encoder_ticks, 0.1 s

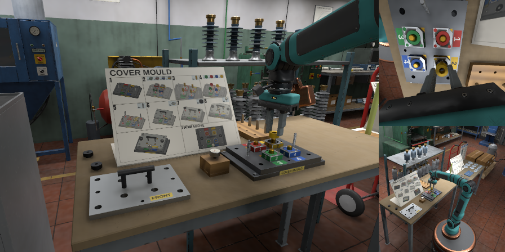R joints 28 -12 118 0 75 62, 468 -220 83, -1 0 -100, 100 0 -1, 28. Base. Camera 81 434 315, 75 -60 -30, -62 -78 1
2370,1912,3385,2046,2897,2752,28,0,0,2048

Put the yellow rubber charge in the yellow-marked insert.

2369,1912,3387,2046,2895,2753,26,0,0,2048
